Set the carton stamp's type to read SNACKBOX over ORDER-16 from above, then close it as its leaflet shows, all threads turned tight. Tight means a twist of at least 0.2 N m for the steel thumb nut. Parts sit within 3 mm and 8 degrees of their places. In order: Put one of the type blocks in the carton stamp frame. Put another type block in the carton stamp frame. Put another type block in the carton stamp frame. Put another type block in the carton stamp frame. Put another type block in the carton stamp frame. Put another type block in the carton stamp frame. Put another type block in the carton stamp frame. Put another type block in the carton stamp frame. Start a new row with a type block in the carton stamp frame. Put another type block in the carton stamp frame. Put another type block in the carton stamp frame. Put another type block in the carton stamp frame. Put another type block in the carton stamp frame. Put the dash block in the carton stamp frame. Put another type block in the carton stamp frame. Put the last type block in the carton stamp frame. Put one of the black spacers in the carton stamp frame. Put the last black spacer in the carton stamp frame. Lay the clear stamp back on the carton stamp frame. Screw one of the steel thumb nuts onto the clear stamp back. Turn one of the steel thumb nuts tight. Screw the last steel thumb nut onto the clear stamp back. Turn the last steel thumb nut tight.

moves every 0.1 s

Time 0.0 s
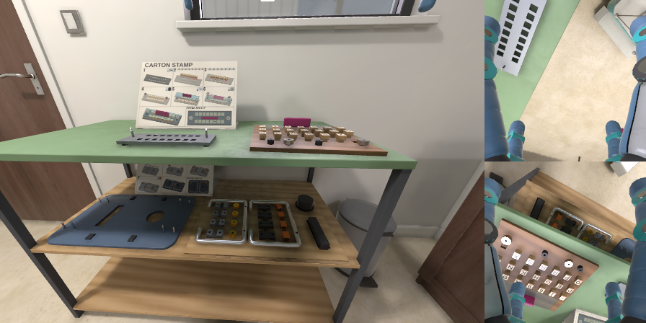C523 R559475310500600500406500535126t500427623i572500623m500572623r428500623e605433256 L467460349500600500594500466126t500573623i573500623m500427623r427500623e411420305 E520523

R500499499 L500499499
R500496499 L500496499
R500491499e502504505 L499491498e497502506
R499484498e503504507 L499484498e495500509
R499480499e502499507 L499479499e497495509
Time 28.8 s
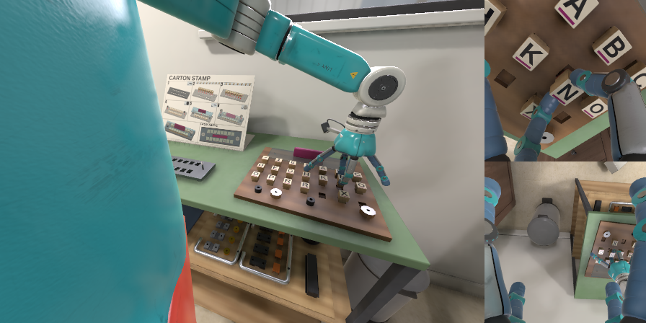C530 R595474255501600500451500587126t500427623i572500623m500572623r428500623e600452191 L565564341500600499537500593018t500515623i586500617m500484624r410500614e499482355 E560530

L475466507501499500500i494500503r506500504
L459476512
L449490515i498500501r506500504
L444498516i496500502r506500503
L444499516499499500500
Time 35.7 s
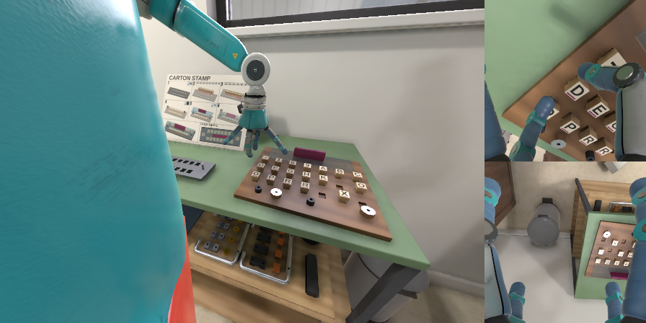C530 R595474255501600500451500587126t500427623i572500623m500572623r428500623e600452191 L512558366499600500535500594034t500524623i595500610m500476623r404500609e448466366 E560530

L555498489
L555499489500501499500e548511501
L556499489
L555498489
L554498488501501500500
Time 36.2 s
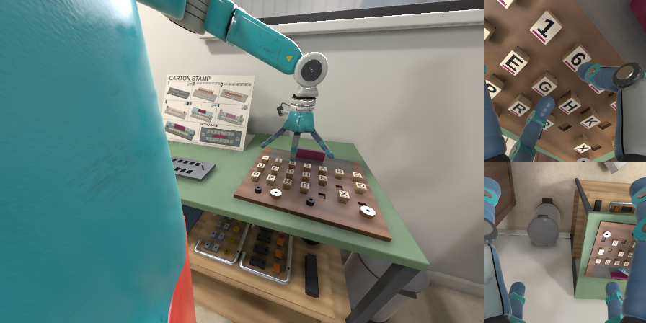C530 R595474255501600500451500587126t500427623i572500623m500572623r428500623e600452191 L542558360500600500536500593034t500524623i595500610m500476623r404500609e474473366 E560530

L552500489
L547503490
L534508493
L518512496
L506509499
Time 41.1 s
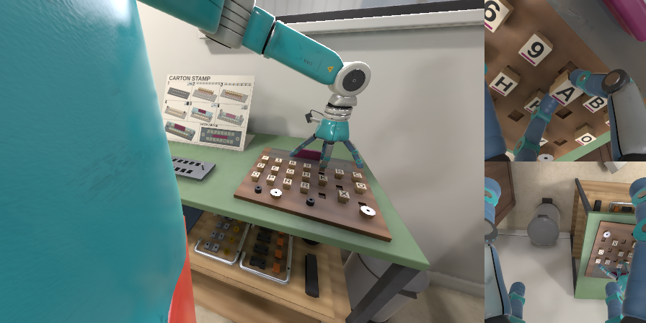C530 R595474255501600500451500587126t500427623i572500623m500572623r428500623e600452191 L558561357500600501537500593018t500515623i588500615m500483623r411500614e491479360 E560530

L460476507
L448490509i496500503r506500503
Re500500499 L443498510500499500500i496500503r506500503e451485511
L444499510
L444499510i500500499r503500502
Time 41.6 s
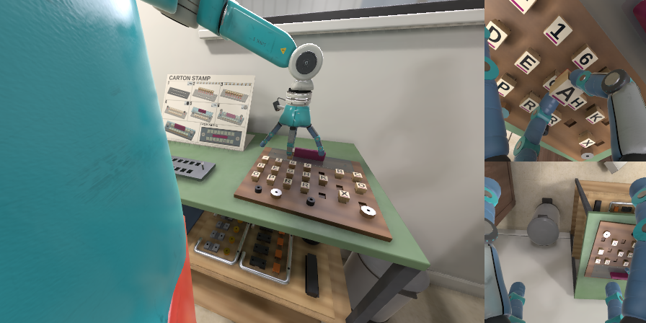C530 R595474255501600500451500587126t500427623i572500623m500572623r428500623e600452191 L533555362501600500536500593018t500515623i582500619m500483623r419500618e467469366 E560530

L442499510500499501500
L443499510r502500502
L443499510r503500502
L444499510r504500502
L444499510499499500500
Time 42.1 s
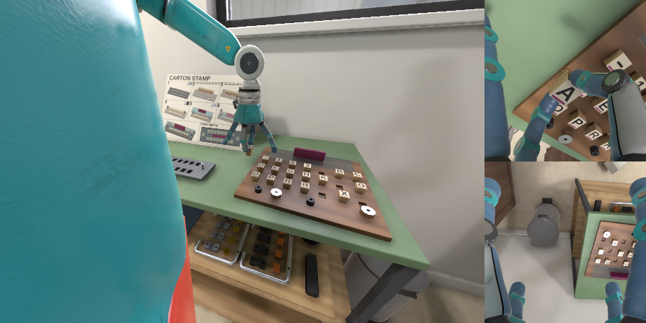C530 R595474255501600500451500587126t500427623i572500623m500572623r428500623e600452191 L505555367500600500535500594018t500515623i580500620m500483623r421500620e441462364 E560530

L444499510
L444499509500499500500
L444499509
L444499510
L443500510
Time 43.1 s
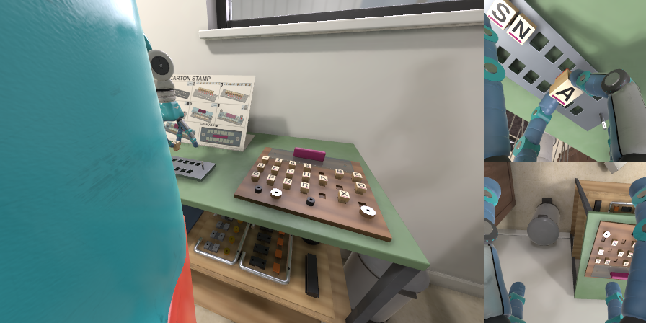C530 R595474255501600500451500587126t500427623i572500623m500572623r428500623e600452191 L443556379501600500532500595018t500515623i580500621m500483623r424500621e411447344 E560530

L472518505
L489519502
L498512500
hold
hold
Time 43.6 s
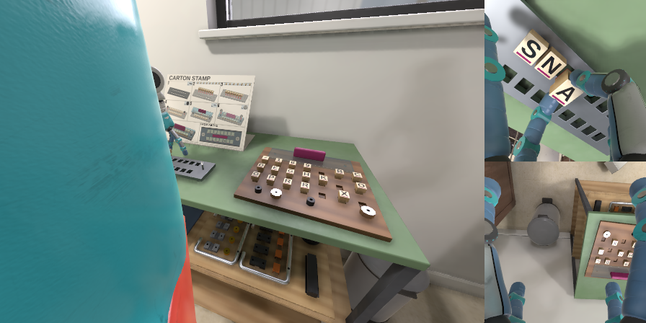C530 R595474255501600500451500587126t500427623i572500623m500572623r428500623e600452191 L436563380500600500532500595018t500515623i580500621m500483623r424500621e413449347 E560530

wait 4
L500499500
hold
hold
hold
L500500499
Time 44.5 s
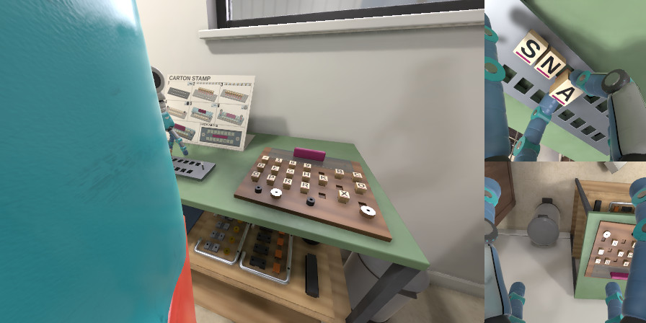C530 R595474255501600500451500587126t500427623i572500623m500572623r428500623e600452191 L436563380500600500532500595018t500515623i580500621m500483623r424500621e413449347 E560530

L500502499
L500504500
L500504500
L500504499
L499504499
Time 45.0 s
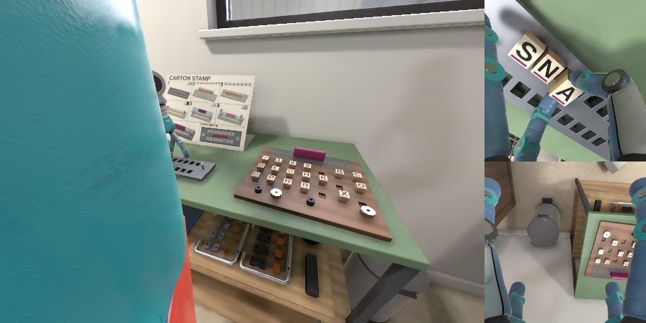C530 R595474255501600500451500587126t500427623i572500623m500572623r428500623e600452191 L436566380500600500533500595018t500515623i580500621m500483623r424500621e414450349 E560530

L499504500501499501500
L500504500
L500503500500500500500
L499503500
L499503500
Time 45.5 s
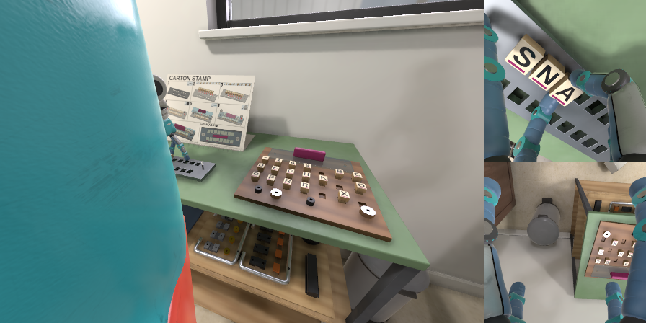C530 R595474255501600500451500587126t500427623i572500623m500572623r428500623e600452191 L436568380499600500532500595018t500515623i580500621m500483623r424500621e415452350 E560530

hold
hold
hold
Lt500491495i503500499m500516492
L500498500t500499500i501500500m500502500
L500497499t500501500m500499500
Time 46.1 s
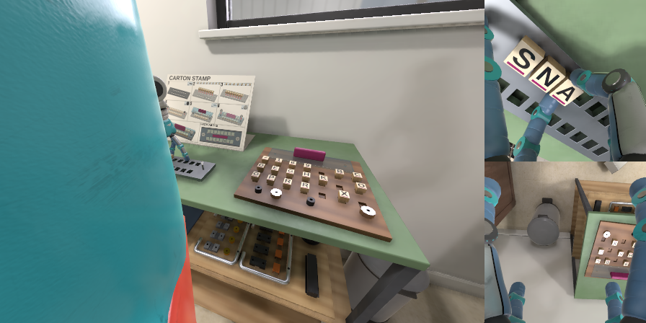C530 R595474255501600500451500587126t500427623i572500623m500572623r428500623e600452191 L436568380499600500532500595019t500516623i581500620m500483624r424500621e416452350 E560530

L500496500t500502500i499500501m500497500
L500490500t500503499m500497499
L502483499t500507499i504500498m500494499r495500498
L514477496t500506500i507500495r489500494
L528475493i511500492m500497500r488500493
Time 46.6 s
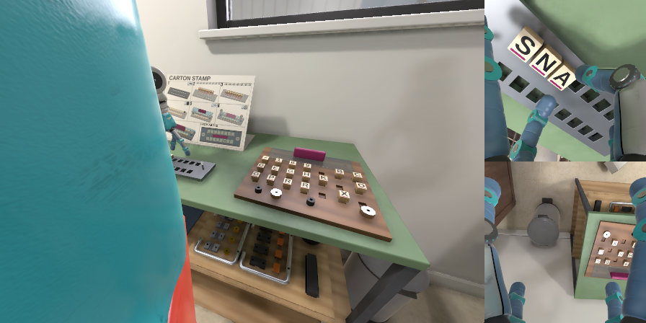C530 R595474255501600500451500587126t500427623i572500623m500572623r428500623e600452191 L439562379500600501532500595032t500522623i582500619m500477623r420500620e413449347 E560530

L541484491500501500500i508500494r489500493
L549494490i513500490r490500493
L552498489r492500494
L553498488i508500494r494500495
L552499488500501500500
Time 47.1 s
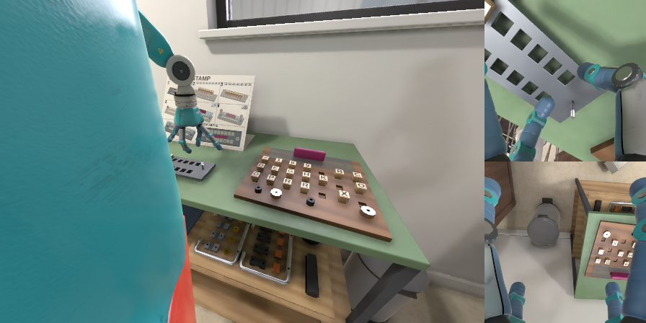C530 R595474255501600500451500587126t500427623i572500623m500572623r428500623e600452191 L464558374500600501533500594034t500524623i594500610m500476623r406500610e419452352 E560530

L553499488i502500498
L553499488
L552499488
L552498489500501500500e537514517
L552498489e541512515
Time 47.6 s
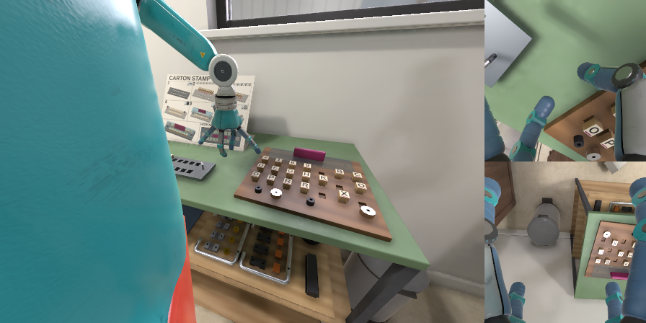C530 R595474255501600500451500587126t500427623i572500623m500572623r428500623e600452191 L492558368499600500534500594034t500524623i596500609m500476623r404500608e435461362 E560530

L553498488
L553499488
L552498489500501499500
L552498488
L552498488
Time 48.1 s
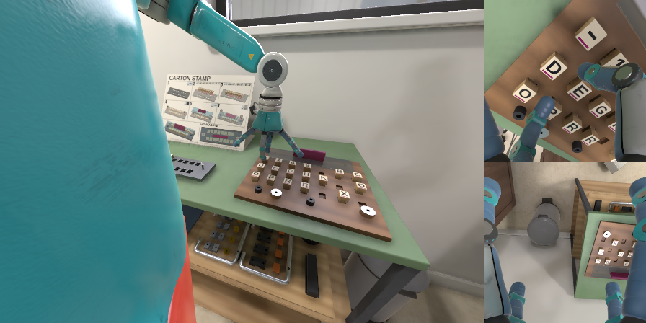C530 R595474255501600500451500587126t500427623i572500623m500572623r428500623e600452191 L521558362500600500535500594034t500524623i596500608m500476623r404500608e459468367 E560530

L552499488
L553498488500501500500
L552498488e549509490
L552498488
L553499488500501499500
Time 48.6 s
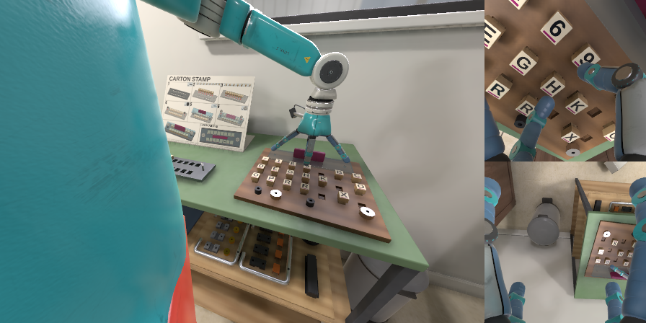C530 R595475255501600500451500587126t500427623i572500623m500572623r428500623e600452191 L550559355499600500536500593034t500524623i596500608m500476623r404500608e484475363 E560530

L552499488
L552498489
L548500489
L544503489
L531508493
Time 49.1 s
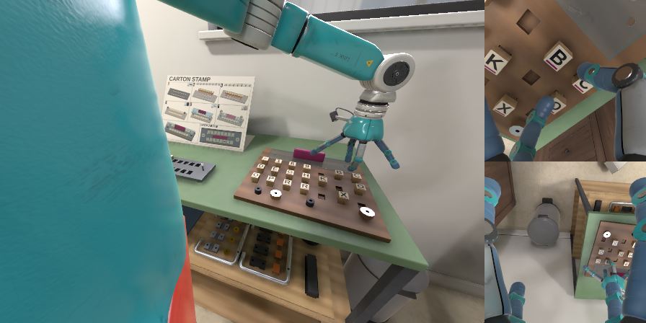C530 R595475255501600500451500587126t500427623i572500623m500572623r428500623e600452191 L576560349499600499537501593034t500524623i596500608m500476623r404500608e508482349 E560530

L517512496
L506509499
hold
hold
hold
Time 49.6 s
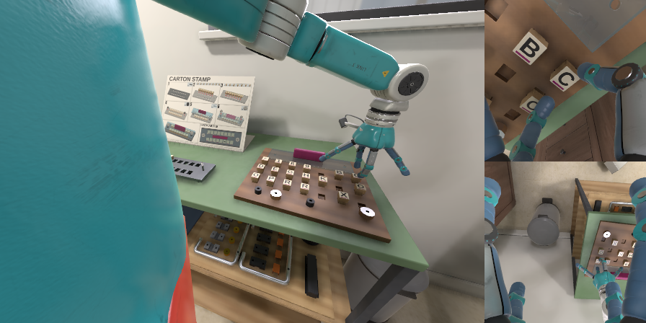C530 R595475255501600500451500587126t500427623i572500623m500572623r428500623e600452191 L581564348500600500537500593034t500524623i596500608m500476623r404500608e513486344 E560530

hold
hold
L499498500
hold
hold
L499504499
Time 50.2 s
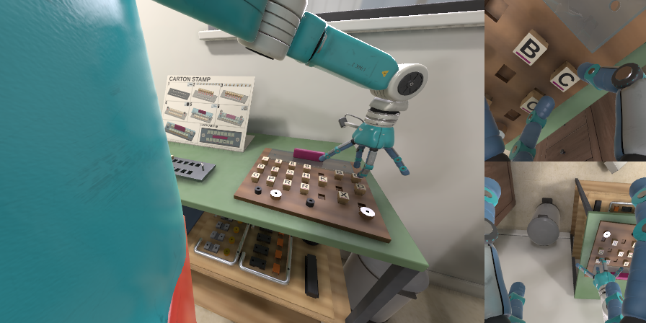C530 R595475255501600500451500587126t500427623i572500623m500572623r428500623e600452191 L581564349500600500537500593034t500524623i596500608m500476623r404500608e513486344 E560530

L498509499
L498512499500501500500
L500509499
L500505499
hold
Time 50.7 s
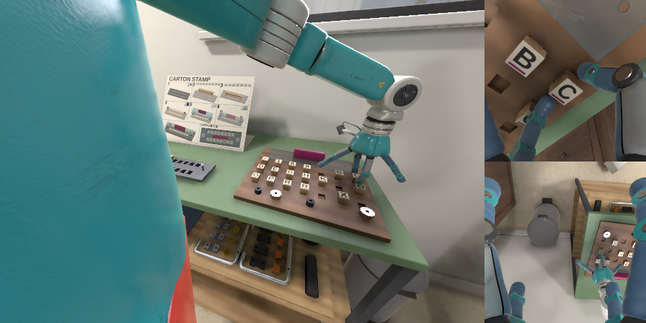C530 R595475255501600500451500587126t500427623i572500623m500572623r428500623e600452191 L581569348500600500537500593034t500524623i596500608m500476623r404500608e513489343 E560530

hold
hold
Lt500493500i502500498m500504501r498500498
hold
Lm500505500
Lm500505499
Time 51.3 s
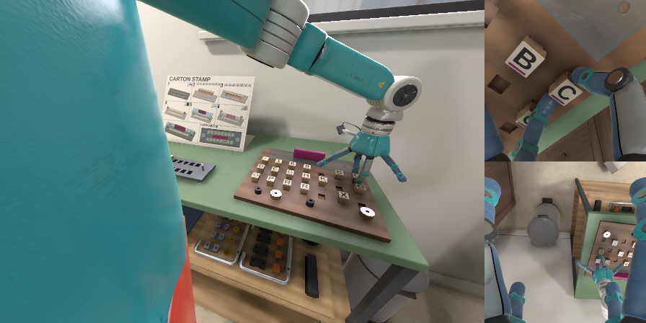C530 R595475255501600500451500587126t500427623i572500623m500572623r428500623e600452191 L581569348500600500537500593024t500517623i598500607m500480624r402500607e513489343 E560530

hold
hold
Lm500505499
Lt500498499m500506498
Lm500507498
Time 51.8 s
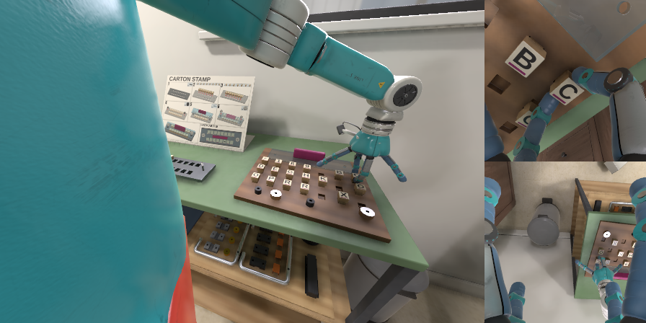C530 R595475255501600500451500587126t500427623i572500623m500572623r428500623e600452191 L581569348500600500537500593021t500518624i598500607m500483623r402500607e513489343 E560530

Lt500497498m500507497
Lt500496498
Lt500495498
Lt500497499i498500502m500504499r502500502
Lt500491496i496500504m500513494r503500503
L499497499t500485492i495500504m500522488r505500504
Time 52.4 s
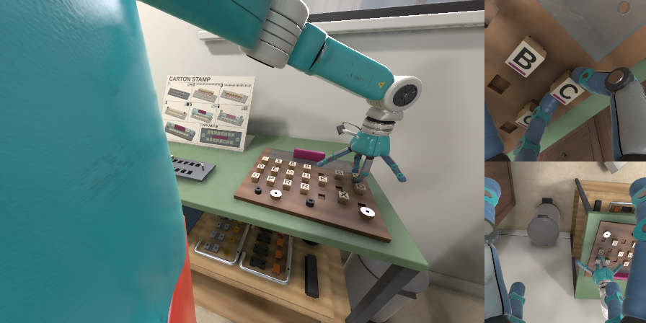C530 R595475255501600500451500587126t500427623i572500623m500572623r428500623e600452191 L581569348500600500537500593020t500517623i597500608m500484623r403500608e513489343 E560530

Lt500483490i495500504m500525484r505500504
L499495500t500483491i495500504m500524485r505500504
L499490500i495500504r505500504
L498482500i495500504r505500504
L490472501i495500504r505500504
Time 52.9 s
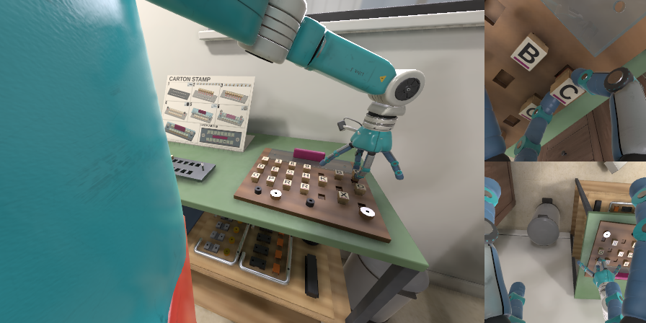C530 R595475255501600500451500587126t500427623i572500623m500572623r428500623e600452191 L580565348500600500537500593018t500516623i589500614m500485623r410500614e512487344 E560530

L478466504500499500500i494500504r506500504
L463475507
L452489509i494500504r506500503
L446497511i494500503r506500503
L446498511i495500503r506500503
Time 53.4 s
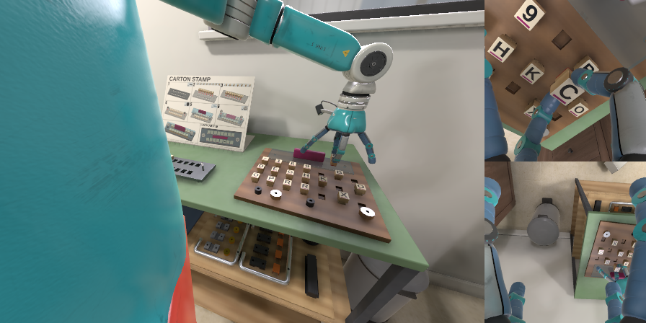C530 R595475255501600500451500587126t500427623i572500623m500572623r428500623e600452191 L561555353500600500537500593018t500516623i582500619m500485623r418500618e493476359 E560530

L446499511500499500500
L447499510i497500501r504500502
L446499510
L446499511
L446499511i498500501r502500501e455486503
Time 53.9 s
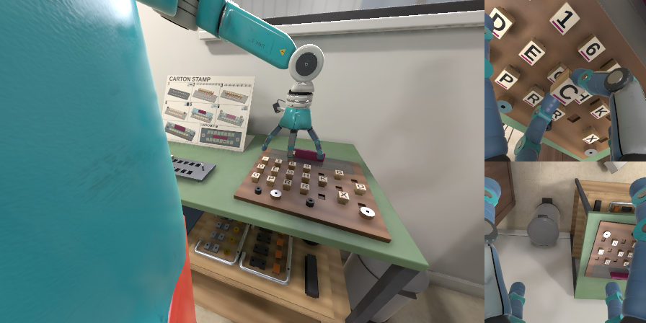C530 R595475255501600500451500587126t500427623i572500623m500572623r428500623e600452191 L532555359501600500536500593018t500516623i577500621m500485623r423500621e467471366 E560530

L447499510500499501500e456484500
L447499510
L447498511
L445500511499499500500
L447499511
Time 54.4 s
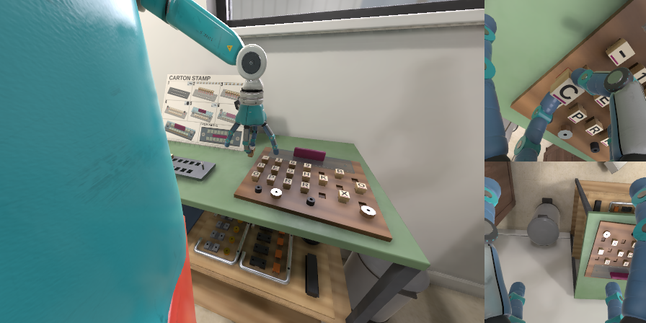C530 R595474255501600500451500587126t500427623i572500623m500572623r428500623e600452191 L504554365500600500534500594018t500516623i575500622m500485623r424500622e443462364 E560530

L447499510
L446499510
L446499511500499500500
L446499511
L447499511
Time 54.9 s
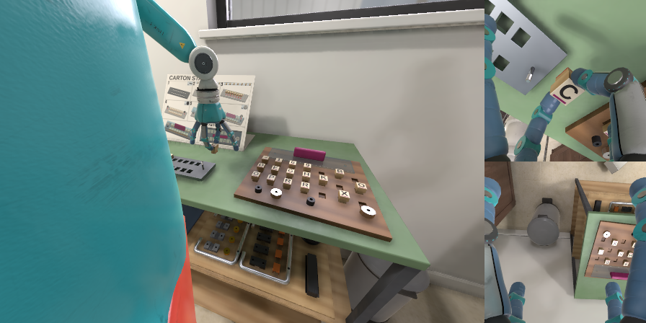C530 R595474255501600500451500587126t500427623i572500623m500572623r428500623e600452191 L475554371500600500533500594018t500516623i575500622m500485623r424500622e422454355 E560530

L447499510
L446499511500499501500
L447500511
L451507510
L459514508
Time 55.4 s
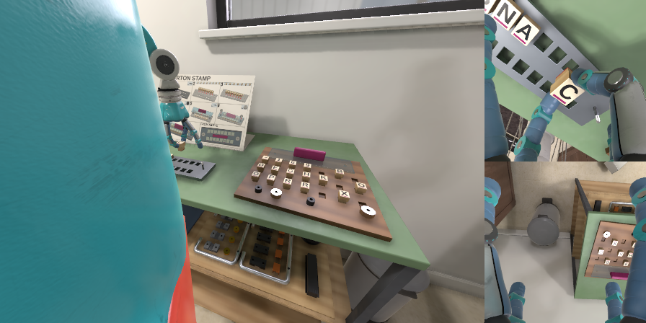C530 R595474255501600500451500587126t500427623i572500623m500572623r428500623e600452191 L448556376500600500533500595018t500516623i575500622m500485623r424500622e412447346 E560530

L475519505
L491518501
L498511500
hold
hold
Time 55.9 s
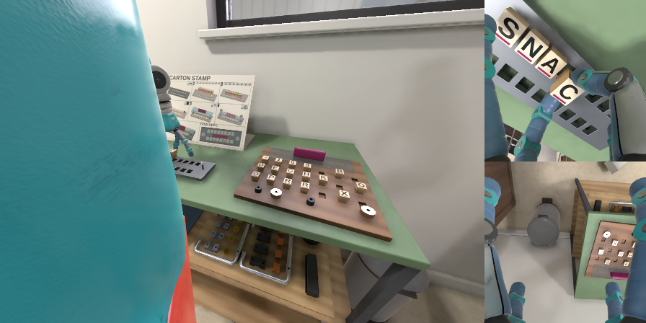C530 R595474255501600500451500587126t500427623i572500623m500572623r428500623e600452191 L441563378499600500533500595018t500516623i575500622m500485623r424500622e414449348 E560530

L500499499
Li507500496m500524485r494500497
Li510500495r493500496
Li510500495
L500499500500500499500i509500494
Li507500495
